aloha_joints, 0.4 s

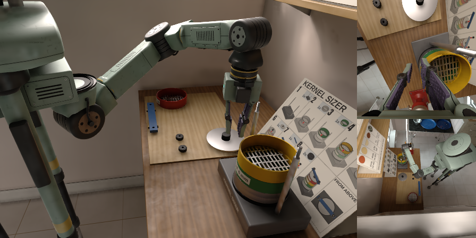R joints -20 115 72 101 62 102 -143, 583 -272 222, 0 0 -100, 82 -58 0, 20. Torso joints 578. Base. Camera 176 -667 593, 42 73 -54, 87 -50 1
[-0.341, 2.005, 1.249, 1.756, 1.077, 1.776, -2.495, 0.17, 0.578, 0.000, 0.000, 0.000]

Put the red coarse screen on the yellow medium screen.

[-0.627, 1.910, 1.161, 1.934, 1.097, 1.808, -2.392, 0.17, 0.578, 0.000, 0.000, 0.000]
